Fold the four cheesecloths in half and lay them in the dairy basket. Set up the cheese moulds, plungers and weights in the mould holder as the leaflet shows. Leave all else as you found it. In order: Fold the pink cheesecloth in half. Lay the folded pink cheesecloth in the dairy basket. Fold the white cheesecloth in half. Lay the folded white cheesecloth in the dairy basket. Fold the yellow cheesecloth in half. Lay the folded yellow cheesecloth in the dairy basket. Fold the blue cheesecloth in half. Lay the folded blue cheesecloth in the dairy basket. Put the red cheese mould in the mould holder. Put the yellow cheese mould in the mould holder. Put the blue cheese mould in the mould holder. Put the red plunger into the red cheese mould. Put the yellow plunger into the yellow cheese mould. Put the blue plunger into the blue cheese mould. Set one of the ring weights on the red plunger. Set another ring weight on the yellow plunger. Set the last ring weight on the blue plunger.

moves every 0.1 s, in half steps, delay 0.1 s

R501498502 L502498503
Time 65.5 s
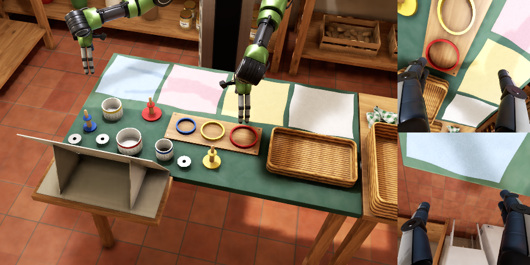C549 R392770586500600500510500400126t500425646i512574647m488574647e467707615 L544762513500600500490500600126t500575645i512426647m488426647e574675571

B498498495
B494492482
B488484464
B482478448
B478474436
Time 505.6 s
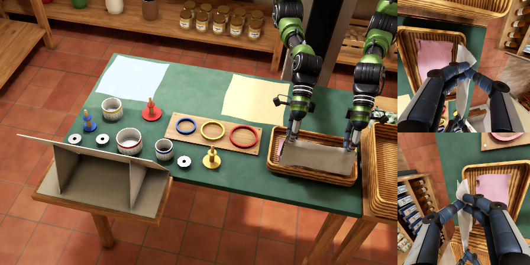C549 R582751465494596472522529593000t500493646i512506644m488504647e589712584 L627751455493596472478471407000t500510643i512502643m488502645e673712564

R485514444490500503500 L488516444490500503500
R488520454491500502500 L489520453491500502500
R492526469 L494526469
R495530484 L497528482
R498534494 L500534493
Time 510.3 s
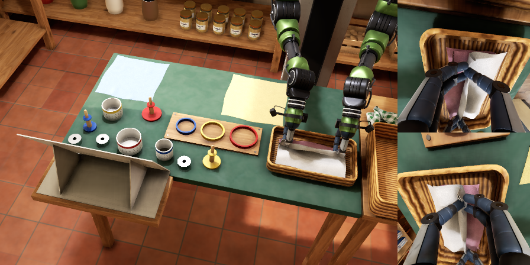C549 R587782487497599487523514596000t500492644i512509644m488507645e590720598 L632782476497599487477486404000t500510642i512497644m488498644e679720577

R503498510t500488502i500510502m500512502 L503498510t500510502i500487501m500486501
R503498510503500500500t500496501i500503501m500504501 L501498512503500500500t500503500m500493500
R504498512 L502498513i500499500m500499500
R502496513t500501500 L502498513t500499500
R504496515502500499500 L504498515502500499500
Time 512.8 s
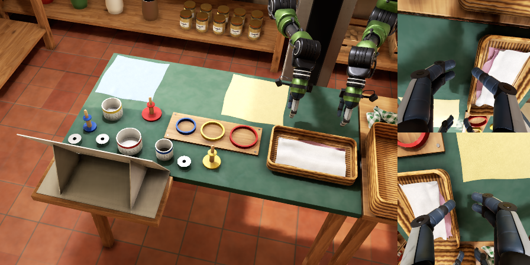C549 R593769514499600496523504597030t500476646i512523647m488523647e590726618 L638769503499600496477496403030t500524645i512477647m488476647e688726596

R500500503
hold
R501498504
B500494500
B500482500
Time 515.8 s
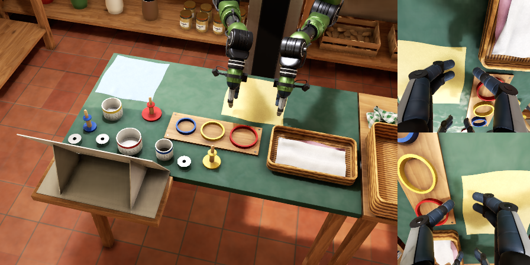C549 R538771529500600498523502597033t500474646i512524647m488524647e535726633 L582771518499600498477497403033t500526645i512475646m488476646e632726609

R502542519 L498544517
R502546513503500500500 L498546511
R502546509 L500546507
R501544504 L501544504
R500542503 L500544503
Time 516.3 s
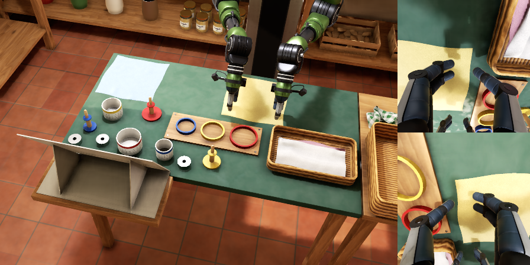C549 R538780532500600500523500597034t500474646i512525647m488525647e535726635 L582780520500600500477500403034t500526645i512475646m488475647e633726611

R501540502 L500540503500500500500
R501536502 L500536503
R501530502 L501530502
R501524502 L501524502
hold
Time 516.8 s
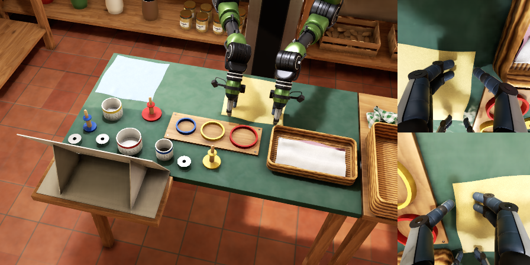C549 R538788532500600500523500597034t500474646i512525647m488525647e535726635 L582788521500600500477500403034t500526645i512475646m488475647e633726610

R500508503
hold
Li500500501
Ri500501500 Lm500499500
Rm500501500
hold
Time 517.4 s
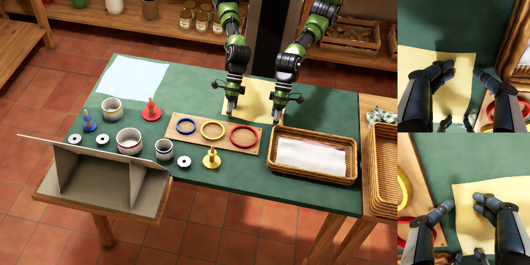C549 R538789532500600500523500597034t500474646i512525646m488525646e535726635 L582789521500600500477500403034t500526645i512475646m488475646e633726610

hold
R501502504t500505500i500496500m500496500 L501504504t500495500i500505500m500504500
R500502507 L502504506
R502504509t500505500m500496500 L502504509t500495500m500505500
R503504510t500506500i500495500m500496500 L502504509t500495500i500505500m500505500
R503504510t500506500m500496500 L502504509t500495500m500505500
R502504513i500495500m500496500 L503502510t500495500i500504500
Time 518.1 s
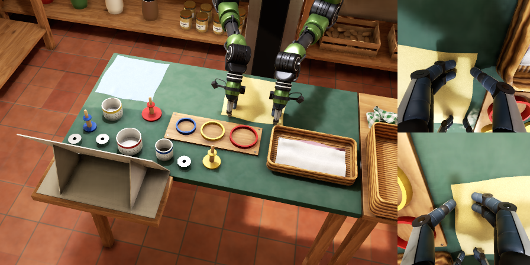C549 R538789532500600500523501597027t500478646i512522646m488521646e535727635 L582789522500600500477500403024t500520645i512478646m488479646e633726611

R502504513t500506499i500495500m500496500 L503504510t500495500i500504500m500505500
R501504514t500507499i500495500m500496500 L503504510t500495500i500504500m500505500
R502504516i500495500m500496500 L504504512t500495500i500504500m500505500
R501504514t500506500i500496500m500496500 L504504512t500494500i500504500m500505500
R502502513t500505500i500496500m500496500 L502504513t500494499i500504500m500505500
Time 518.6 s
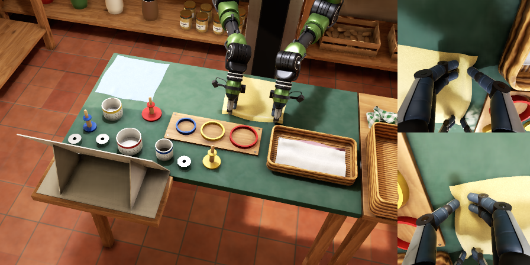C549 R538789534500600499523501597013t500485645i512514646m488515646e535727637 L582789523500600499476499403014t500515646i512483646m488484647e634727612

R502504513t500505500i500496500m500496500 L504504515t500493499i500504500m500505500
R504504515t500506499i500496500m500496500 L504504515t500493499i500504500m500505500
R504504515t500506499i500496500m500496500 L504504515i500504500m500505500
Rt500506499i500496500m500496500 L504504512t500499500i500504500m500505500
Rt500506499i500495500m500496500 Li500504500m500505500
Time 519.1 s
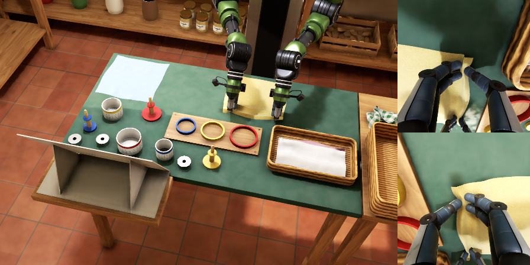C549 R539789535500600499523501597003t500489646i512509646m488509646e534727639 L582789524500600499476499403001t500508646i512489646m488491647e635727614

R500504507t500500499i500495500m500495500 Lt500502500i500505500m500505500
Rt500499500i500495500m500495500 Li500505500m500506500
Ri500494500m500494500 Li500505500
Rm500494500 Li500505500m500502499
Rt500508497i500494497m500494497 Li500505500
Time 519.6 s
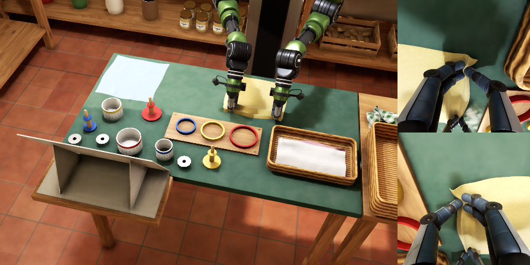C549 R539789536500600500523500597000t500489646i512504647m488505647e534727639 L583789525500600499476499403000t500510645i512495647m488496648e635727614

Rt500521489i500484491m500484491 Lt500488494i500509495m500512494
Rt500532480i500476485m500476485 Lt500476486i500518489m500521489
Rt500533478i500474483m500474484 Lt500468479i500525484m500528483
Rt500531480i500474484 Lt500470480
hold
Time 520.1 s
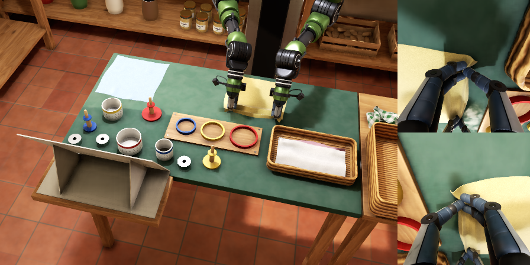C549 R539789536500600500523500597000t500493644i512502646m488503646e534727639 L583789525500600500476500403000t500507644i512497646m488498646e635727614

Lm500526484
R497500502 L503500500
R497494502 L503492500
R498486504 L502484503
R499480506 L504478505
R501474512 L504472509
R501472514 L505470514
R502470516 L506470518
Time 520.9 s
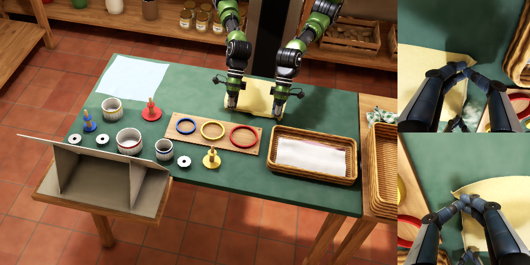C549 R539787536500600500523500597000t500494644i512501646m488503646e534727640 L583787525500600500476500403000t500507644i512497646m488498646e635727615

R503470518 L507470520
R504470519 L507470520
R505470524 L508470524
R504474525 L508474524
L507482520
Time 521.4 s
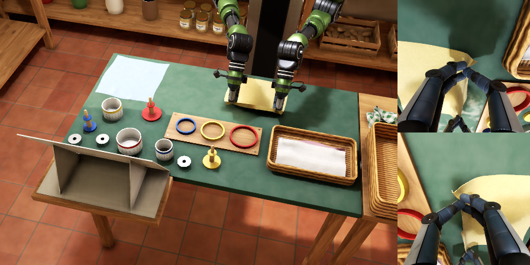C549 R540782539500600500523500597000t500494644i512501646m488503646e534727643 L583782528500600500476500403000t500507644i512497646m488498646e637727617

hold
R499496506
hold
hold
R503488518 L505490516
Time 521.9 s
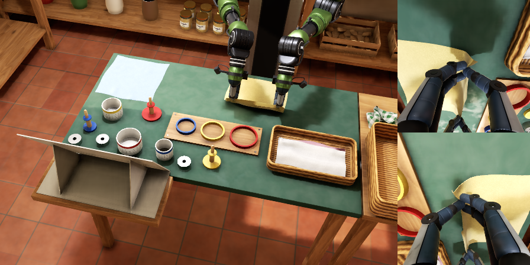C549 R540779541500600500523500597000t500494644i512501646m488503646e534727644 L584779531500600500476500403000t500507644i512497646m488498646e638727619

R507480532 L510480533
R512472549 L515474549
R513474558 L518472557
R515478559 L518478557
R515486559 L518486557
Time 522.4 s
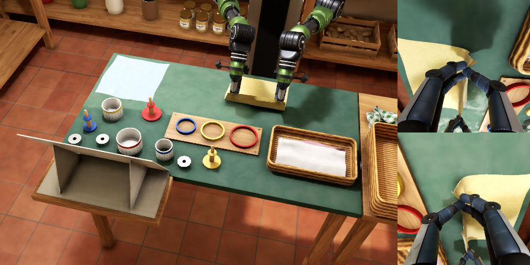C549 R542776547500600500523500597000t500494644i512501646m488503646e533727649 L586776537500600500476499403000t500507644i512497646m488498646e641727623

R515494559 L518494557
R515500559 L518500557
R515504559 L517504560
R516508561 L517508560
R515510559 L516510558
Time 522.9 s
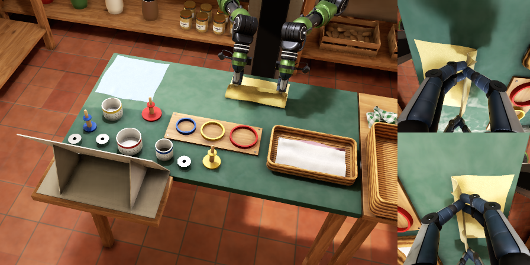C549 R545774558500600500523500597000t500494644i512501646m488503646e531727659 L589775547500600500476500403000t500507644i512497646m488498646e648727631

R513512558 L517512555
R513514553 L516514551
R512516549 L515516546
R511518544 L513518540
R510522543 L512520539
